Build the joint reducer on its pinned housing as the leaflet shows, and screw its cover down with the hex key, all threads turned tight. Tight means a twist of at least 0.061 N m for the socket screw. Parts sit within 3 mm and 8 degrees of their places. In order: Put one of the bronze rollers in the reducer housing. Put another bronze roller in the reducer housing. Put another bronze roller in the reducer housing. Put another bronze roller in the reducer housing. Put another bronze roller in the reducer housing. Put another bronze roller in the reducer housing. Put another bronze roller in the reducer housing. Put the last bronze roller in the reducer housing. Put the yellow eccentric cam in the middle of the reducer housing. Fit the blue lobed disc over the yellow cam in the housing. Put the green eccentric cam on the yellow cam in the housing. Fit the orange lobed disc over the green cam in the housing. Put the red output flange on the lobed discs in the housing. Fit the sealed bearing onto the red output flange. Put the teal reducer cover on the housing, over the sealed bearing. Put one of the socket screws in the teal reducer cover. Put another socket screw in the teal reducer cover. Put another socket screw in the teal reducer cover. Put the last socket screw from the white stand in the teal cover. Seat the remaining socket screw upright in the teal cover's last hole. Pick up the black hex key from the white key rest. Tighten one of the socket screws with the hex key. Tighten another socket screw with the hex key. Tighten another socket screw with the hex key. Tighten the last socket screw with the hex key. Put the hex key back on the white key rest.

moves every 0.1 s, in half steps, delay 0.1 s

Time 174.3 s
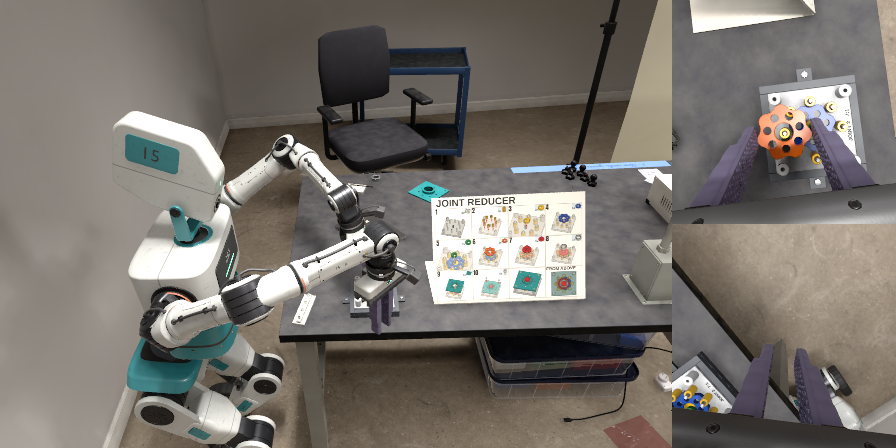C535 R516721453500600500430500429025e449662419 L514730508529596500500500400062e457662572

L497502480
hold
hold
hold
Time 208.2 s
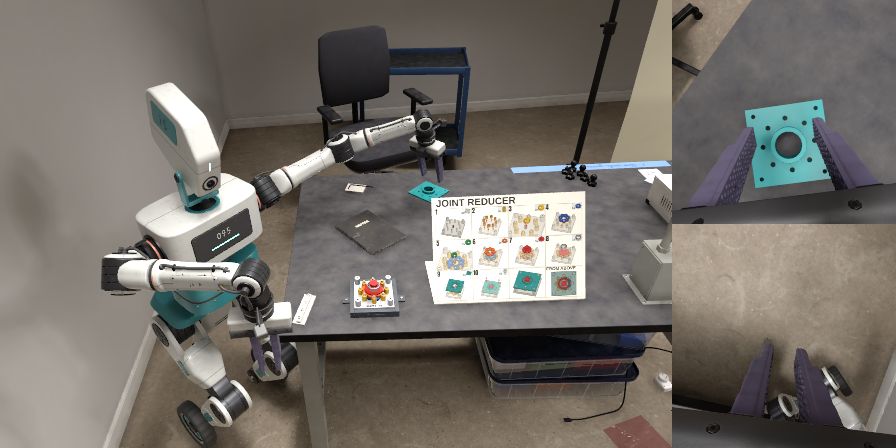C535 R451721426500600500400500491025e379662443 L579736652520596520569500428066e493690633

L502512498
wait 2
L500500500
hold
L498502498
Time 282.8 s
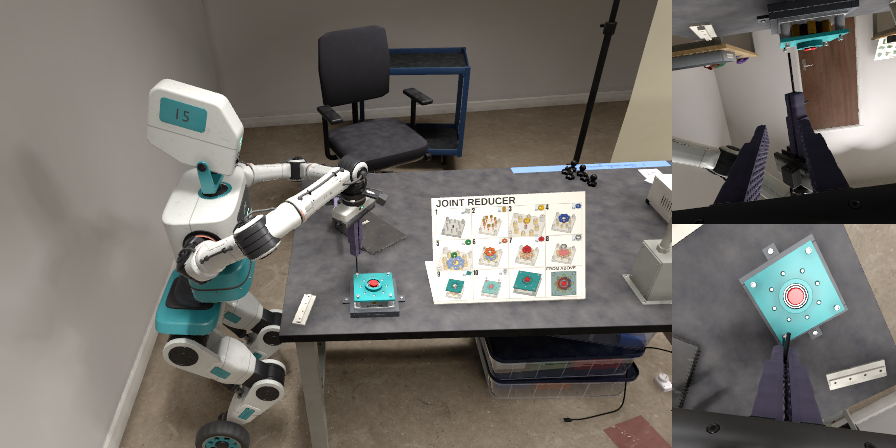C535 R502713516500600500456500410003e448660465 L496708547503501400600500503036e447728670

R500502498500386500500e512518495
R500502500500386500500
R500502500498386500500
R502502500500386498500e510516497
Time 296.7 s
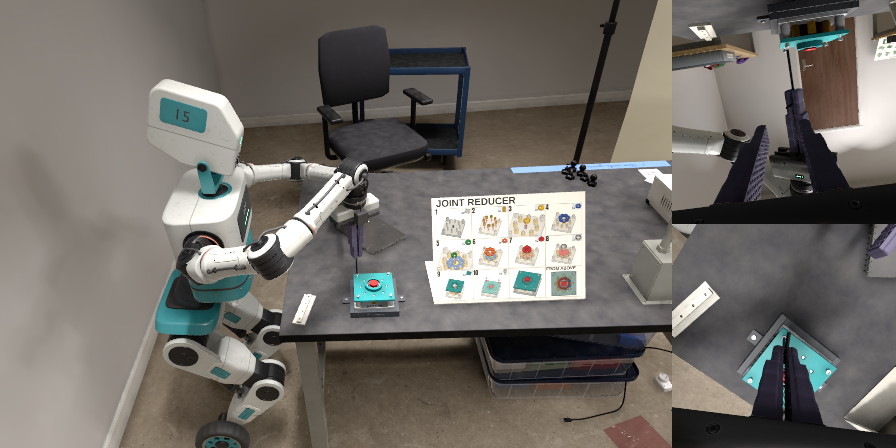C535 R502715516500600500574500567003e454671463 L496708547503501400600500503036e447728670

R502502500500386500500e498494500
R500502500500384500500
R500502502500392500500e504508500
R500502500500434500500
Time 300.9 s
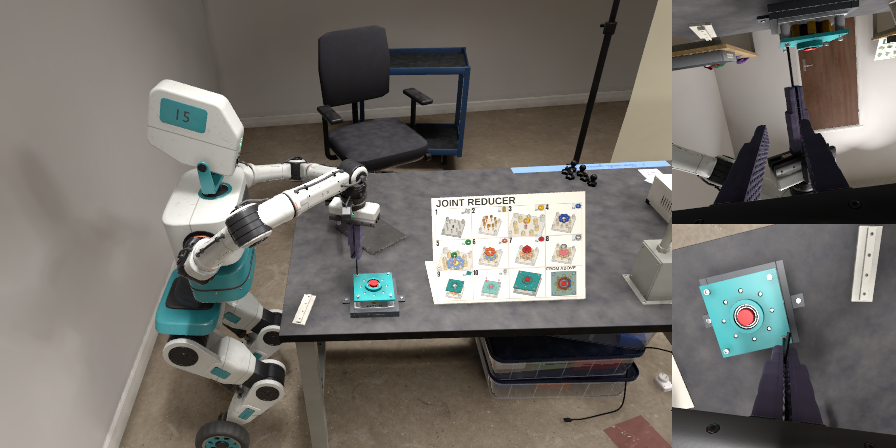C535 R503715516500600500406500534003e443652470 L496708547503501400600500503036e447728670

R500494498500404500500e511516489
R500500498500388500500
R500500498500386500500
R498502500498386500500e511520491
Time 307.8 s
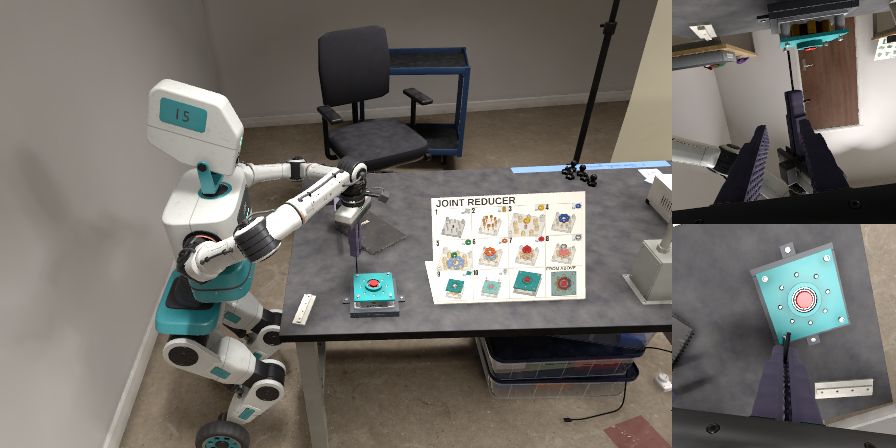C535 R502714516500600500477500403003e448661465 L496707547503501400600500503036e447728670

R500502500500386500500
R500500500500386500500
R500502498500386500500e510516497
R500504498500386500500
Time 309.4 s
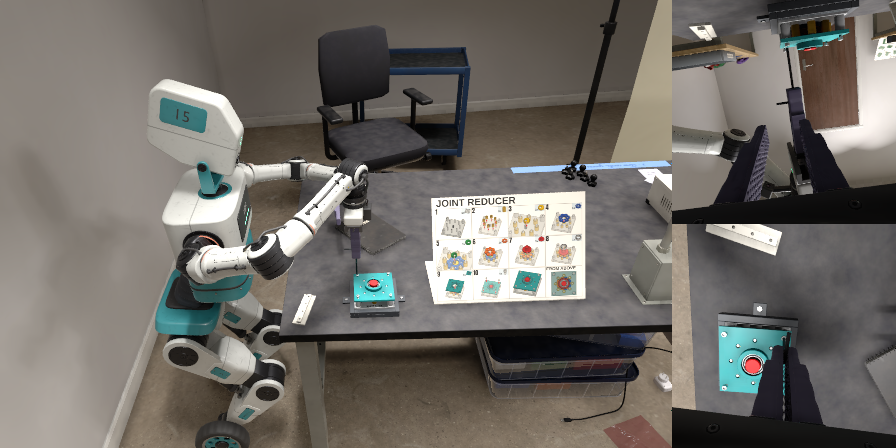C535 R503715516500600500487500599003e454671463 L496708547503501400600500503036e447728670

R500502500500478500500
hold
hold
R502502500
hold
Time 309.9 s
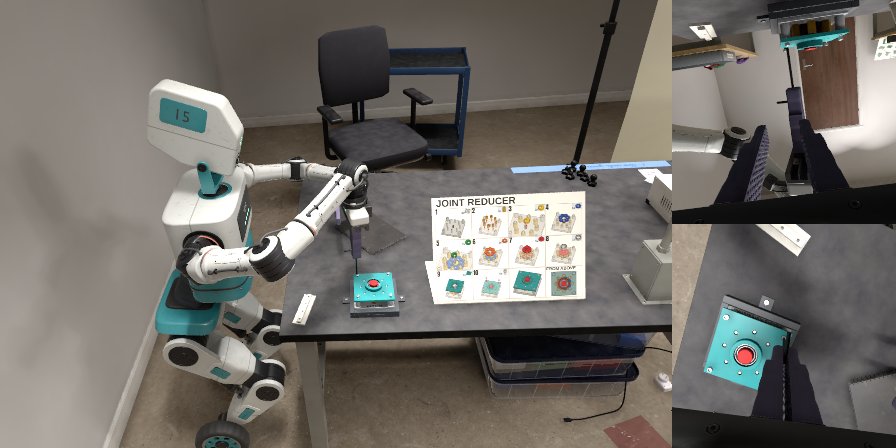C535 R503715516500600500478500598003e454672463 L496708547503501400600500503036e447728670

hold
R500502500
R500506500
R500508500
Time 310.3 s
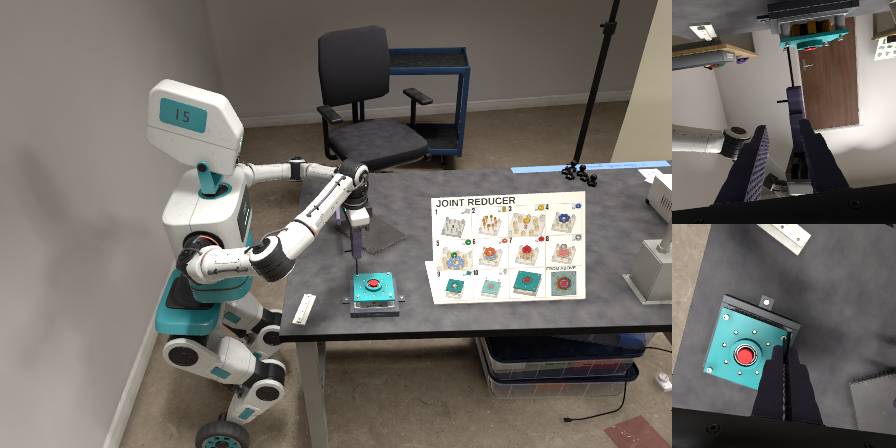C535 R503716516500600500478500598003e455672463 L496708547503501400600500503036e447728670

R500506500
hold
hold
R500502500500548500500e494488500
R498500500500594500500
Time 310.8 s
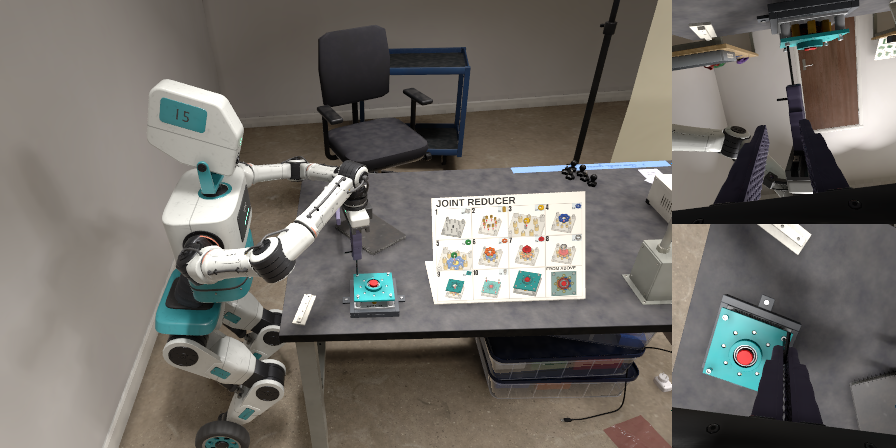C535 R503717516500600500483500599003e454672463 L496708547503501400600500503036e447728670

R498500500500610500500e490482501
R498500500500610500500
R498500500500610502500e492484503
R500500500500612502500
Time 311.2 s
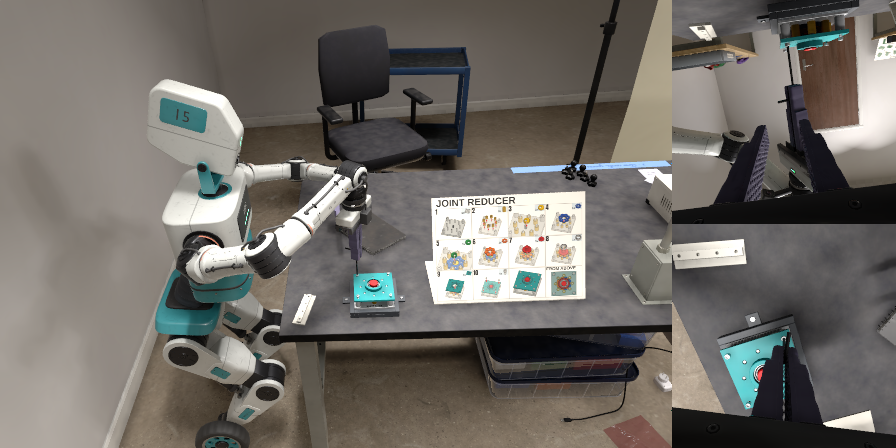C535 R503717515501600500562500579003e452668463 L496708547503501400600500503036e447728670

R500500500500612502500e492482505
R498500500500612500500
R498500500500610500500e488482503
R498500500500610502500
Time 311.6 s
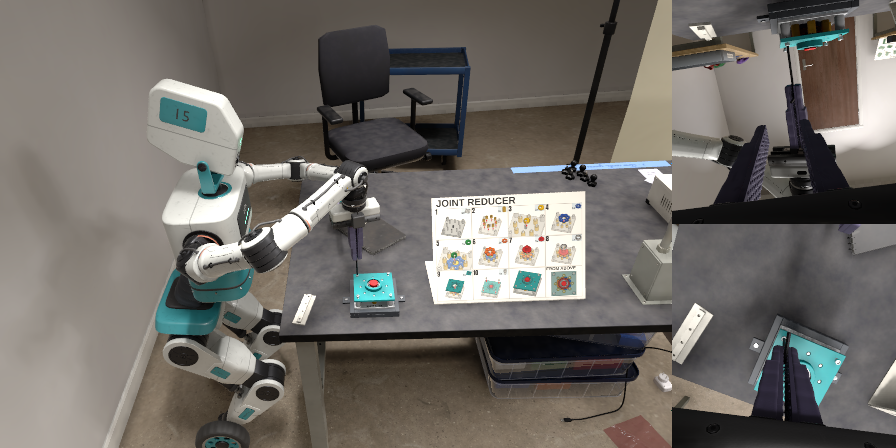C535 R502717515501600500600499504003e450664463 L496708547503501400600500503036e447728670

R500500502500612502500e490482507
R500500502500612500500
R500500502500612500500e488480507
R500500500502610500500
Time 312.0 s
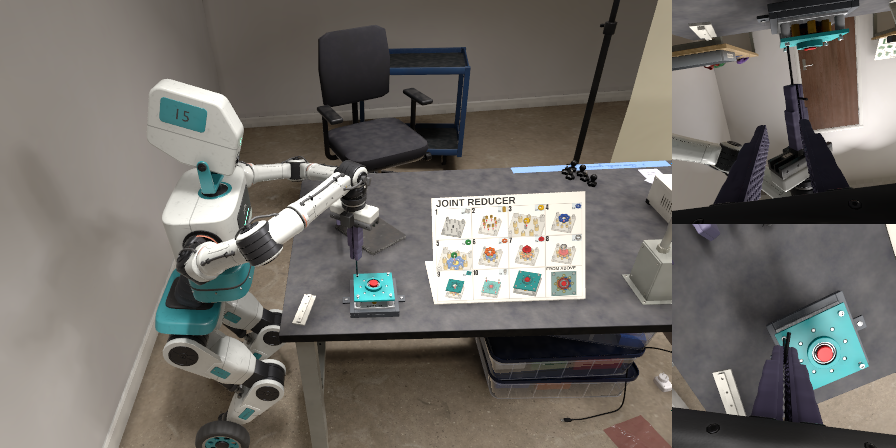C535 R502717516500600500569499427003e448660465 L496708547503501400600500503036e447728670

R500500500502610500500e487480509
R500500502500612500500
R500500502500612500500e487478513
R500500502500610500500
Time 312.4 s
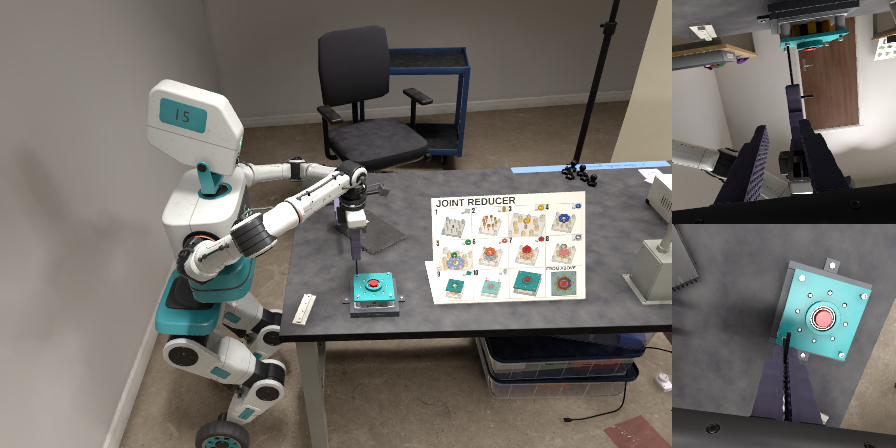C535 R502717516500600500490500401003e445656467 L496708547503501400600500503036e447728670

R500500500502610500500e496494502
R500500500502612500500e502502498
R500500500500612500500
R500500502500610500500e504502500
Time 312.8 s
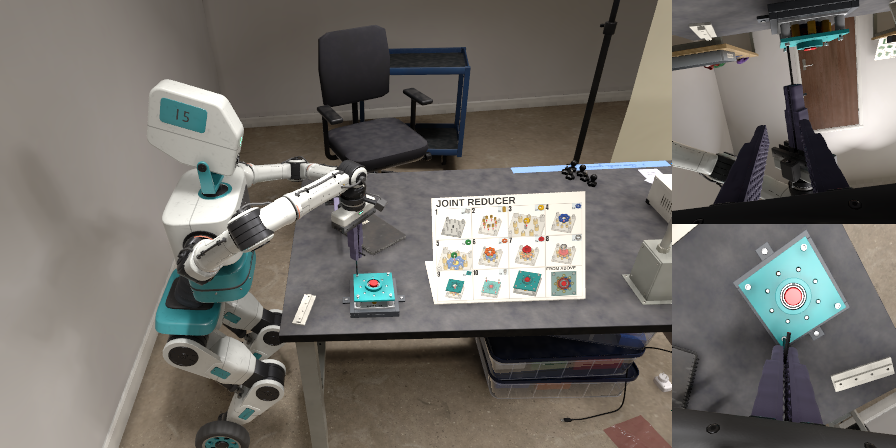C535 R502717516500600500418500442003e444654468 L496708547503501400600500503036e447728670

R500500500500610500500
R500500500502602500500
R500490500502558500500
R500482500500504500500
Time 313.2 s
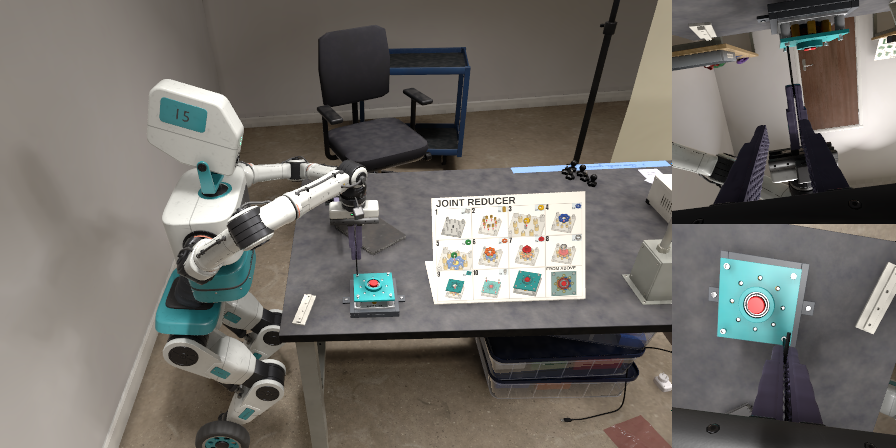C535 R503717516500600500401500515003e444653469 L496708547503501400600500503036e447728670

R500486502500448500500
R498502500500406500500e511518491
R500506498500390500500
R500502498500388500500e513520489
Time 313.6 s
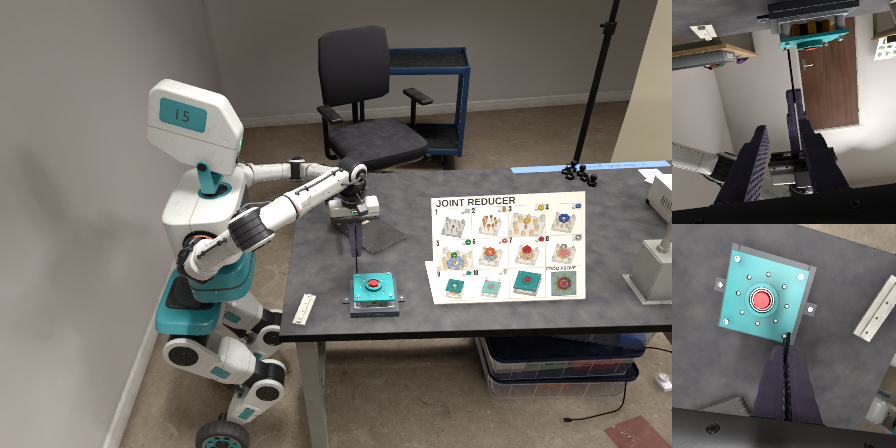C535 R502715516500600500405500468003e445657467 L496708547503501400600500503036e447728670

R500502500500388500500e510514493
R498502500498388500500e508512495
R500502500498388500500
R500502498500388500500e510518493
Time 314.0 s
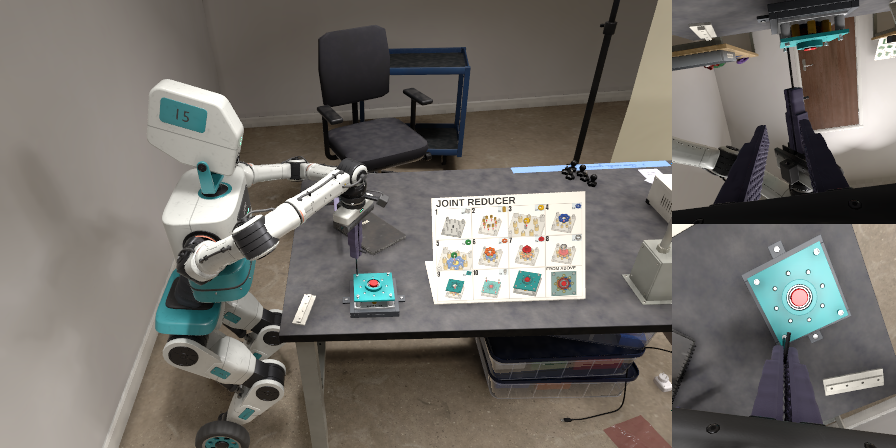C535 R502715516500600500463500407003e448660465 L496708547503501400600500503036e447728670

R500502498500390500500
R500500500500396500500
R500500500500436500500
R500500500500478500500
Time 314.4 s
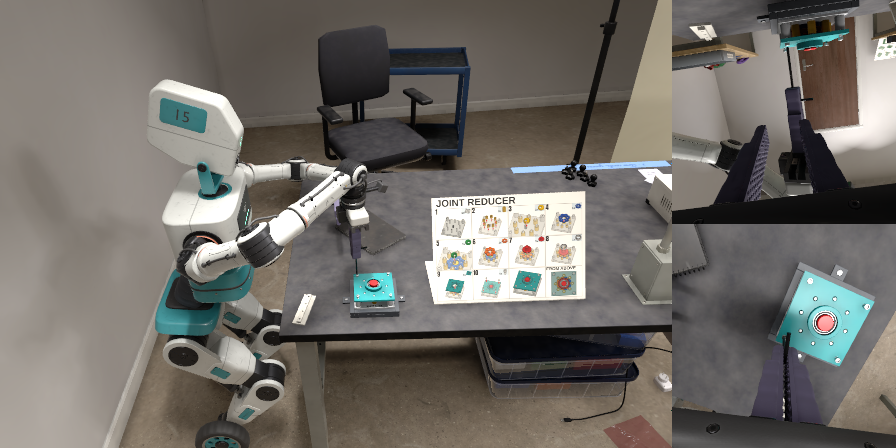C535 R502716516500600500539500408003e450664464 L496708547503501400600500503036e447728670

hold
R500500500
hold
R500502498
R500504498
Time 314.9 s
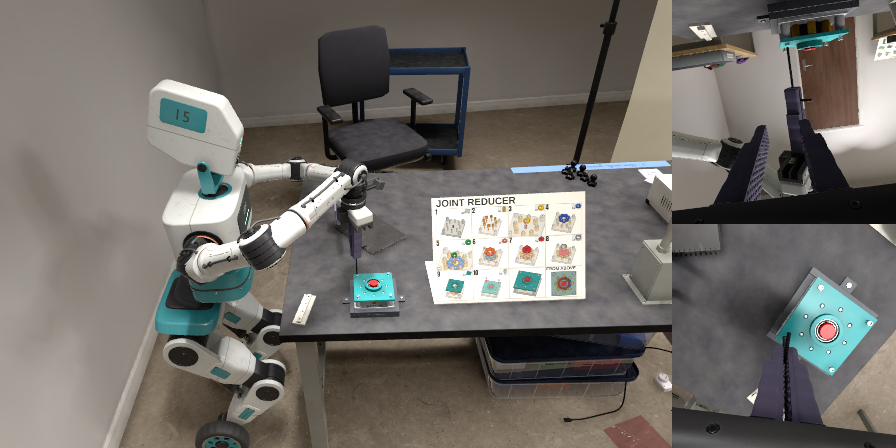C535 R502716516500600500543500410003e450664464 L496708547503501400600500503036e447728670

R500506500
R500508500e498496500
R500506500
hold
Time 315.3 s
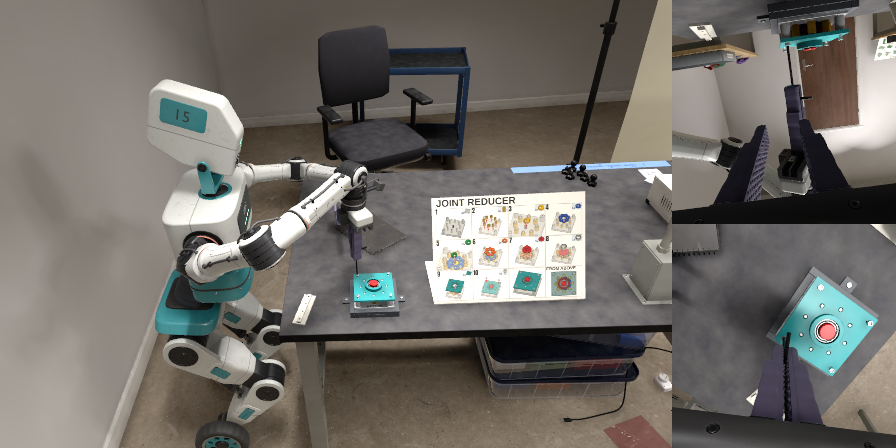C535 R502717515500600500543500410003e450664463 L496708547503501400600500503036e447728670

R500502500
hold
R500502500500506500504
R500502500500530500500
R500502502500556500500
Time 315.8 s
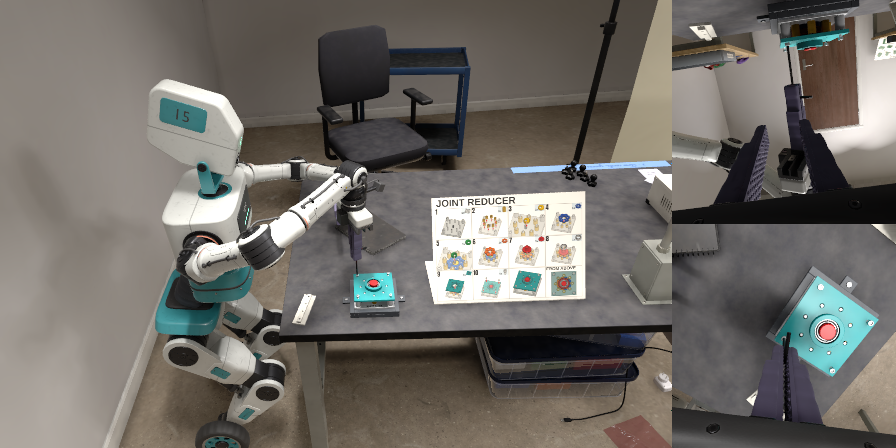C535 R502717515500600500538500408003e449664464 L496708547503501400600500503036e447728670

R500502502500564500500
R500502502500562500500e492486505
R500502500500562500500
R500502500500562500500
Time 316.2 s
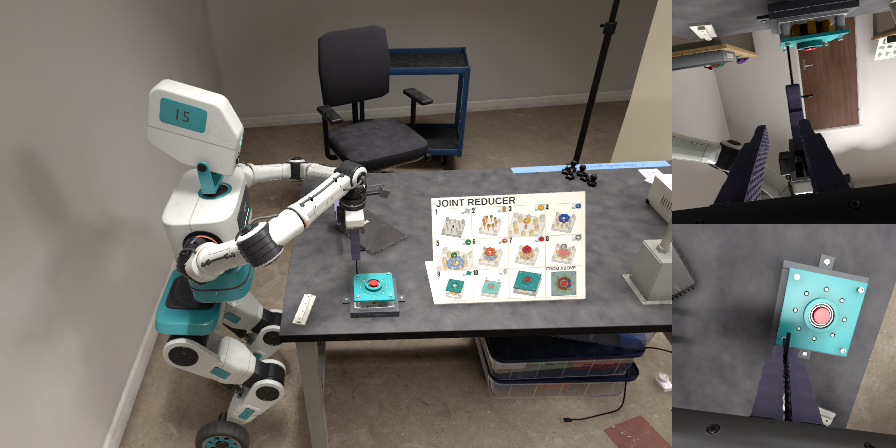C535 R502717516500600500492500400004e448661464 L496708547503501400600500503036e447728670

R500502500500560500500
R500502502502560500500e492486507
R500502502502562500500
R500502502502558502500
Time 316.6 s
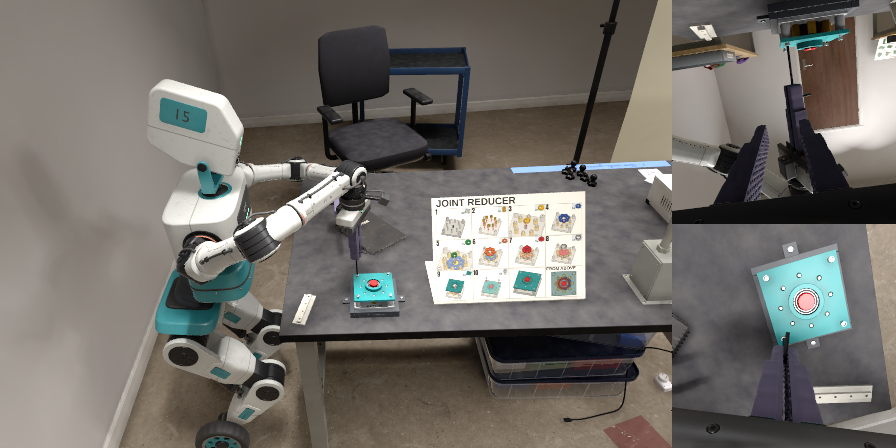C535 R502717516501600500449500414004e447659466 L496708547503501400600500503036e447728670

R500502500502536502500
R500502500502514500504
hold
hold
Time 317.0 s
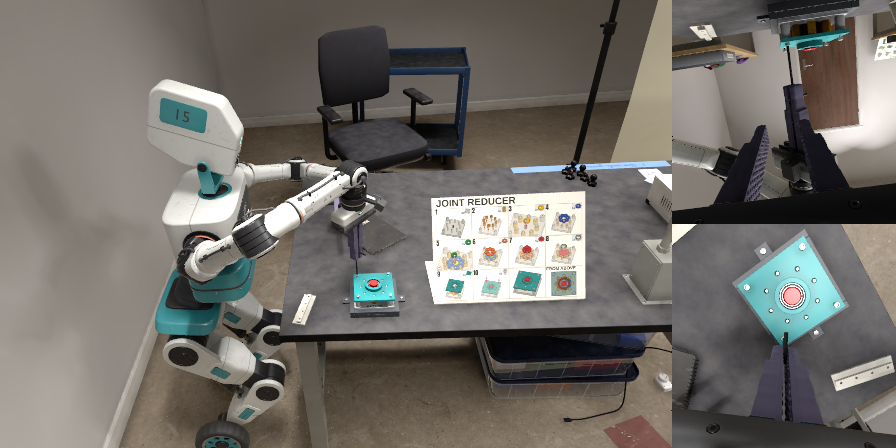C535 R502717516500600500431500427004e446658466 L496708547503501400600500503036e447728670

hold
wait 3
R500502500500472500490
R500500500500448500500
R500494500500462500500e502502498
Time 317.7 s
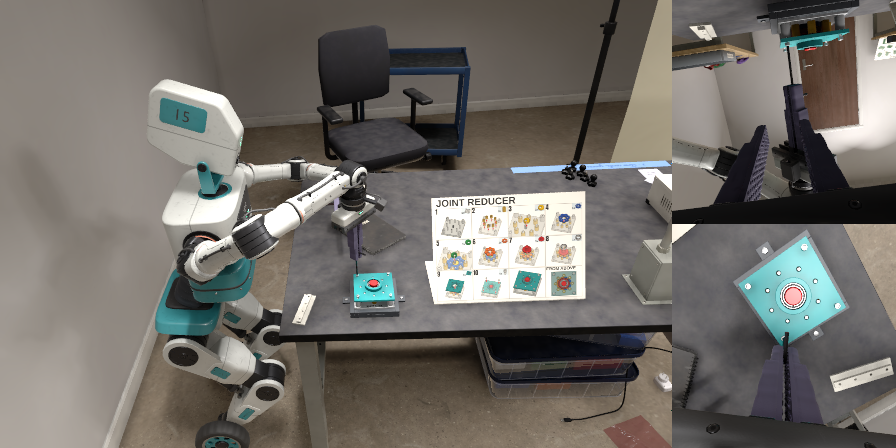C535 R502717516500600500442500419004e447659465 L496708547503501400600500503036e447728670

R502488500500486500500
R504488500
R504492498
hold
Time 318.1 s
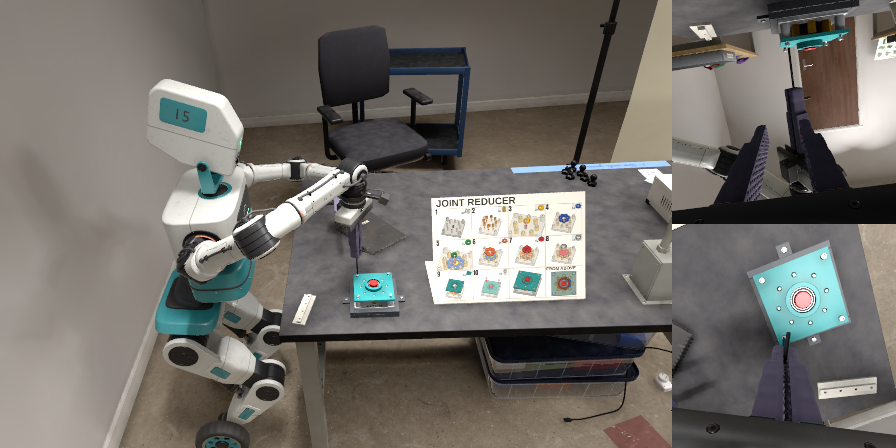C535 R503715516500600500451500413003e447659466 L496708547503501400600500503036e447728670

hold
hold
R506488494500454500500
R511476487500410500500e508510499
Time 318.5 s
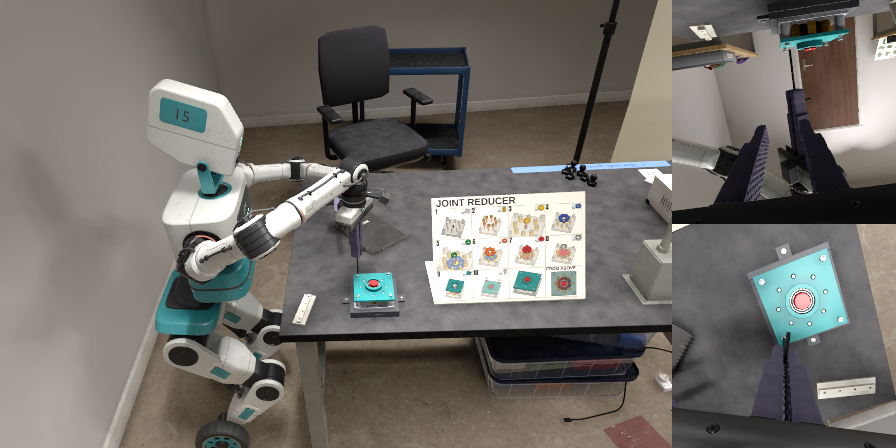C535 R503714515500600499456500410003e448659466 L496708547503501400600500503036e447728670

R519484481500398500500e510512499
R524494474500396500500e512518497
R530500466500396500500e516524497
R535500461500396498500e516522499
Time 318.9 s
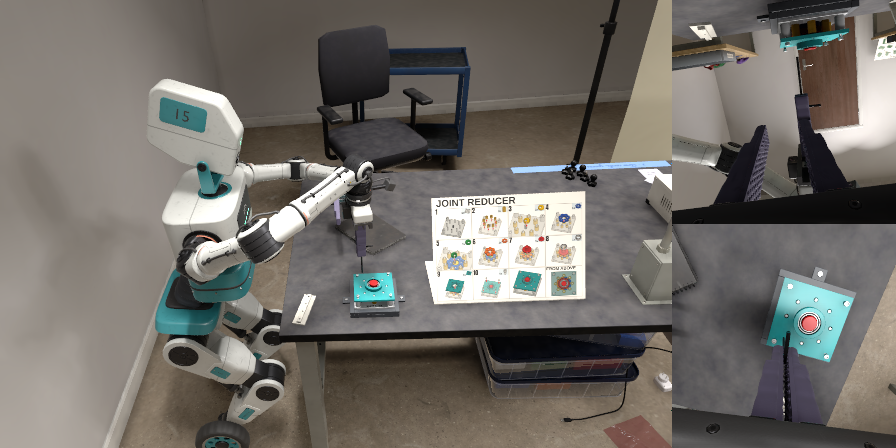C535 R508711510500600500533500406003e451663466 L496708547503501400600500503036e447728670

R539500461500396498500e516520503
R539500459498394498500e517518507
R537502459498394498500e517516509
R537500461500396498500e515514511
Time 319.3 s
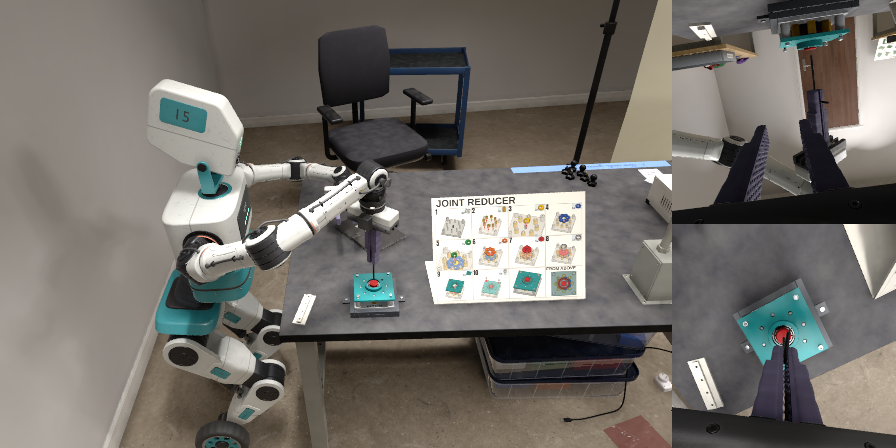C535 R516711502500600500591500458003e454668467 L496708547503501400600500503036e447728670

R534500468500396498500e515512513
R528502472498394498500e513510513
R521506479498394498500e511510507
R513510487500396498500e506510502
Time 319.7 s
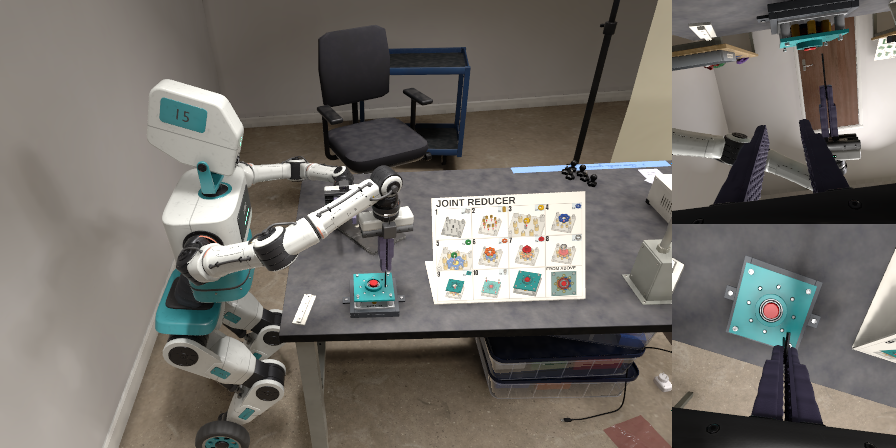C535 R523711495500600500593500536003e457670470 L496708547503501400600500503036e447728670

R508512493500396498500e504510496
R502510500500402500500e504510496
R500506502500440500500
R500502500500480500500
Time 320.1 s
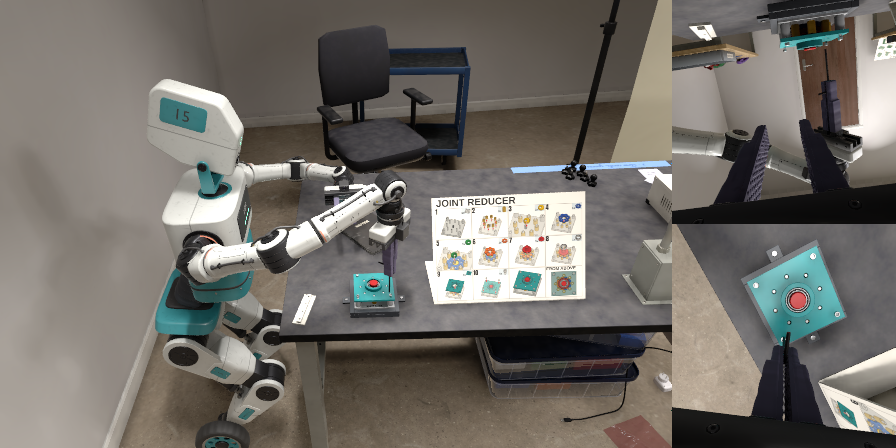C535 R524714494500600500545500589003e458672469 L496707547503501400600500503036e447728670

hold
hold
R504502498500510500500
R508504495500518500500
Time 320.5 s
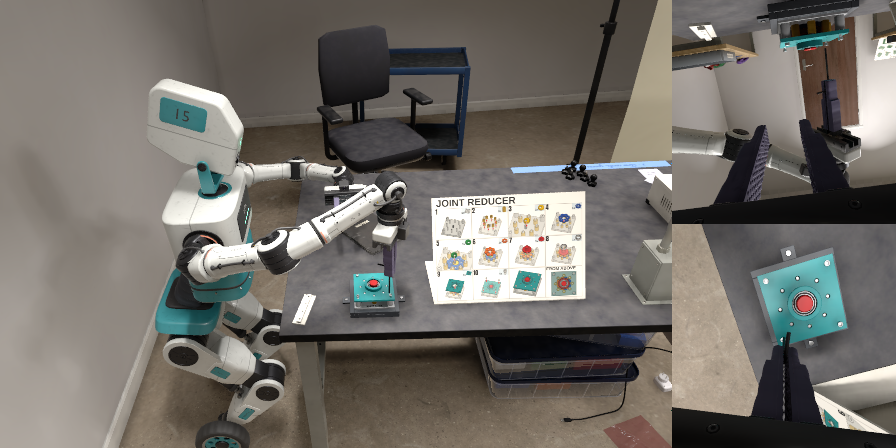C535 R524714493500600500542500591003e458672469 L496708547503501400600500503036e447728670

R506504496500514500500
R502504498
R498504500
R498506500
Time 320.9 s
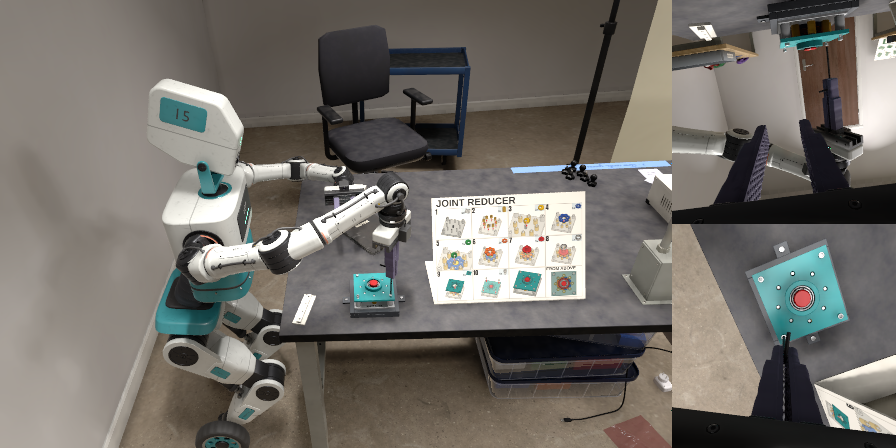C535 R525715493500600500550500587003e458673469 L496708547503501400600500503036e447728670

R500506500
R500506500
R500504500
hold
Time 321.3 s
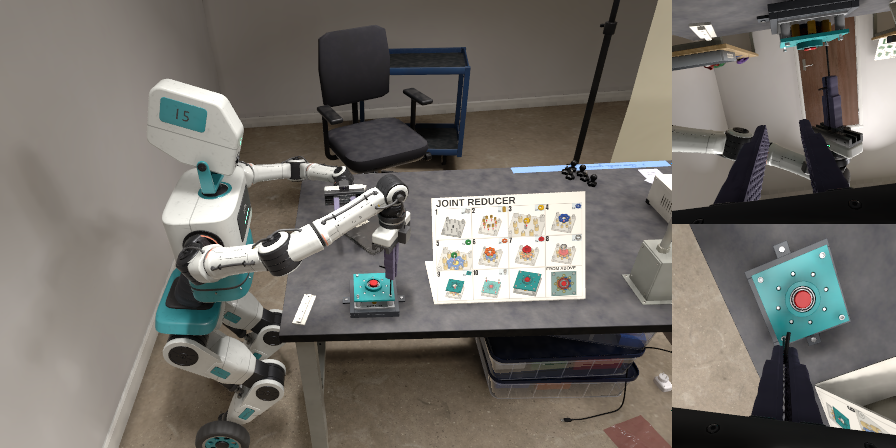C535 R525716493500600500550500587003e458673468 L496708547503501400600500503036e447728670

hold
R500502500500546500500
R498500500500594500500e496494500
R498500500500610500500
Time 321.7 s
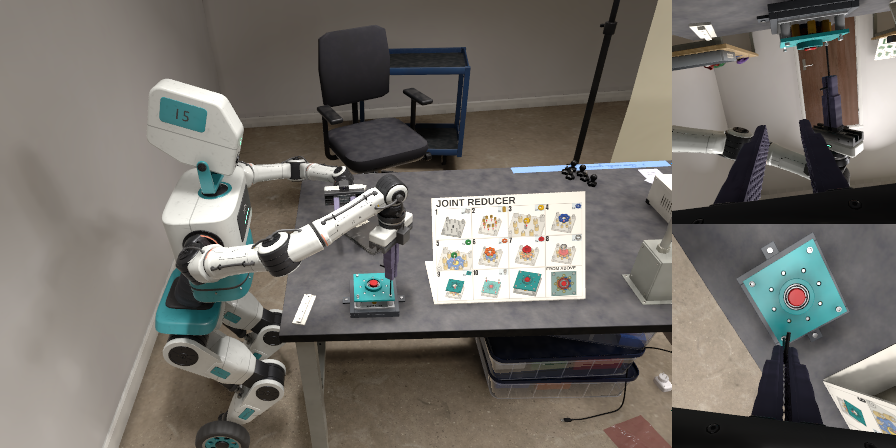C535 R525716493500600500577500564003e458673468 L496708547503501400600500503036e447728670

R498500500500610500500
R500500500500610502500e498492504
R500500500502610502500
R498500502500610500500
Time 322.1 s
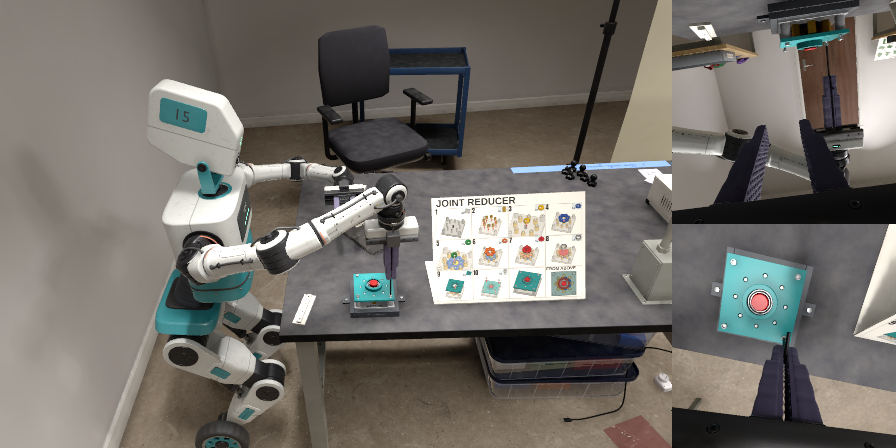C535 R525716493500600500599500485003e457672469 L496707547503501400600500503036e447728670

R498500502500610500500e496490500
R500500500502610500500
R500500502502610500500
R500500502500610500500e496492504
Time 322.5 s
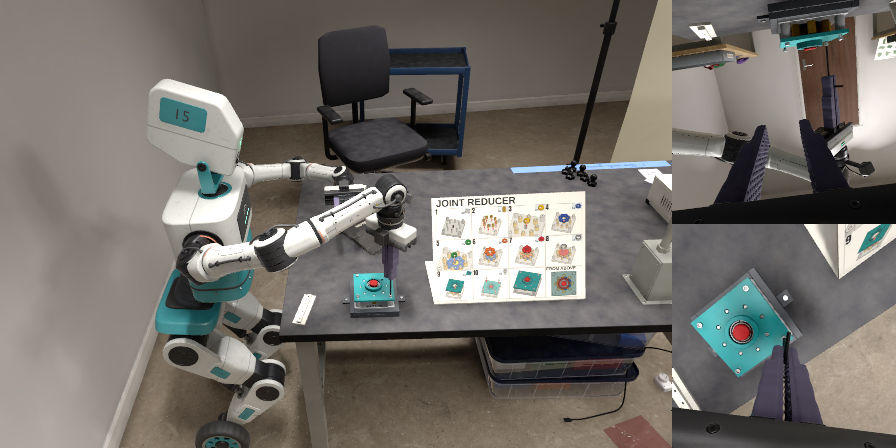C535 R525716493500600500554500416003e457670468 L496708547503501400600500503036e447728670

R500500502500610500500
R500500500500610500500
R502500500502610500500e496490502
R502500500502610500500
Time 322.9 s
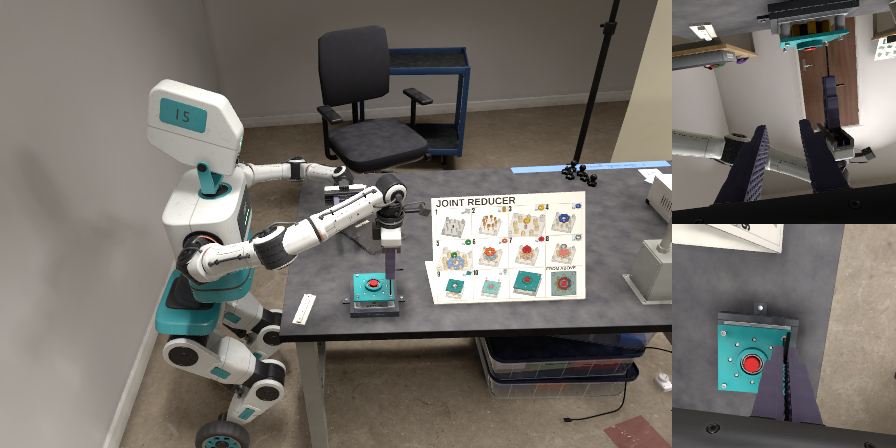C535 R525716493500600500473500404003e456668469 L496708547503501400600500503036e447728670

R500500502500610500500
R500500502498610500500e496490504
R500500500500610500500
R502500500500610500500e494490504
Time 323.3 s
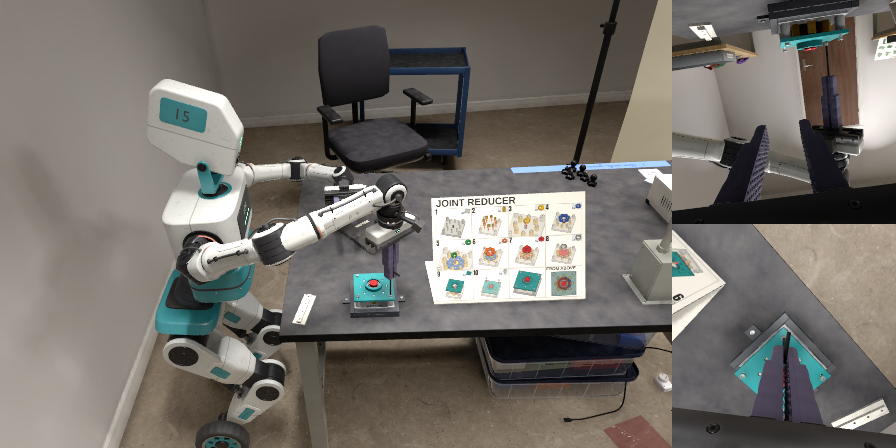C535 R525716493500600500410500456003e455667470 L496708547503501400600500503036e447728670

R502500500500610500500
R500500500500610500500
R500500500500610500500e494490504
R500500500500610500500
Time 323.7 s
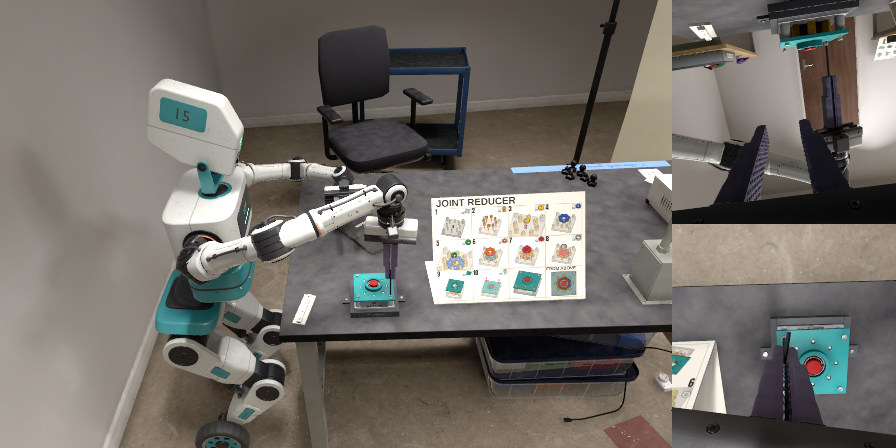C535 R525716493500600500408500539003e455665471 L496708547503501400600500503036e447728670

R500500500500602500500
R500490500500558500500
R500482500500502500500e501492512
R500482500500446500500e501494510
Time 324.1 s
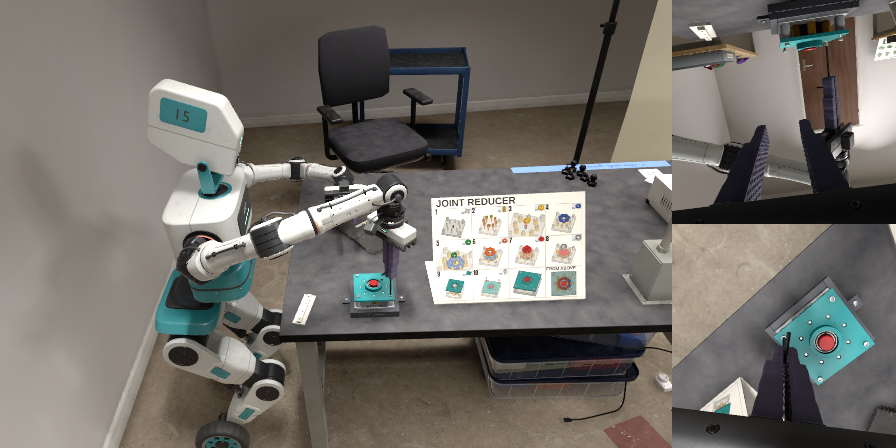C535 R525714493500600500432500573003e454663473 L496708547503501400600500503036e447728670

R498492500500404500500e502504500
R500500500500388500500e504510496
R500502500500386500500
R498502498498386500500
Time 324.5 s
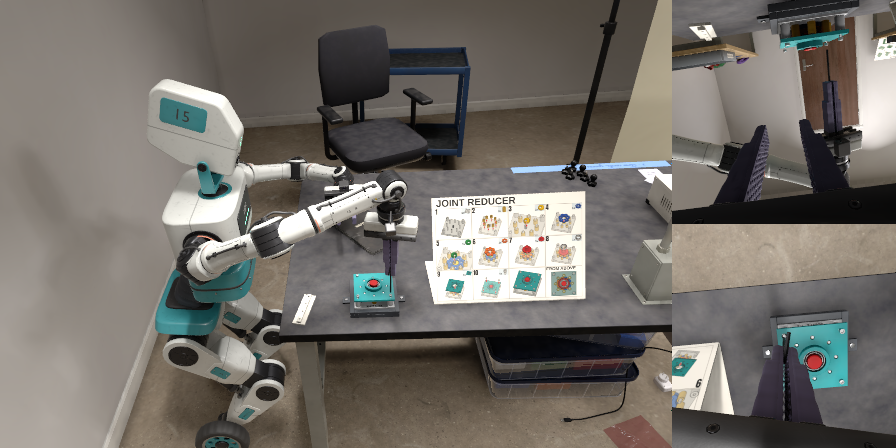C535 R525713493500600500400500503003e455665472 L496708547503501400600500503036e447728670

R498502498498386500500e502506496
R500502500500386500500
R500500500500384500500
R500502498500384500500e502508496
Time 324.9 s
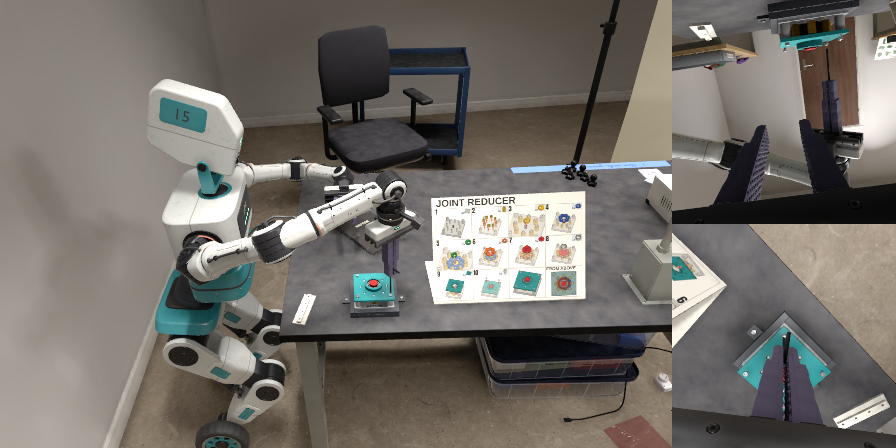C535 R525714493500600500435500424003e456667471 L496708547503501400600500503036e447728670

R500502500500386500500
R500500500500386500500
R500502498500386500500e502506498
R500502498500386500500
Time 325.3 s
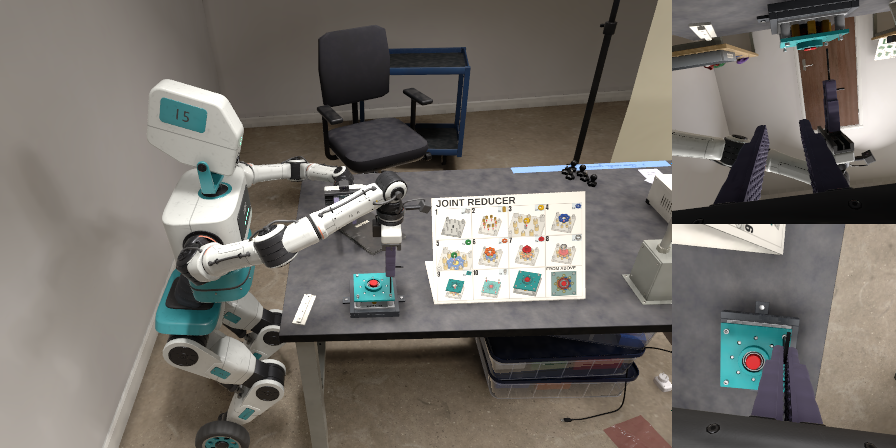C535 R525714493500600500517500401003e456669470 L496708547503501400600500503036e447728670

R500500500500384498500
R502502500500384498500e502504496
R502502500498386500500
R500500502498386500500
